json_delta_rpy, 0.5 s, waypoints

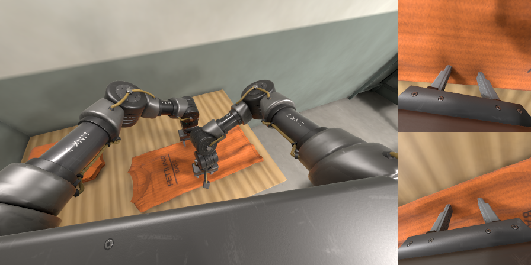R 327 -66 17, 0 0 -100, -10 99 0, 60. L 516 -16 16, 0 0 -100, -11 99 0, 60. Base. Head -8 56. Camera 120 -10 708, 55 -8 -83, -14 -99 0

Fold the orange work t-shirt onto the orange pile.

{"right": {"position": {"x": 0.1, "y": 0.0, "z": -3.0}, "rotation": {"roll": 0.0, "pitch": -0.1, "yaw": 0.0}, "grip": 0.52}, "left": {"position": {"x": 0.1, "y": -0.1, "z": -3.2}, "rotation": {"roll": 0.0, "pitch": 0.1, "yaw": 0.0}, "grip": 0.52}, "head": {"pan": 0.1, "tilt": 0.0}}
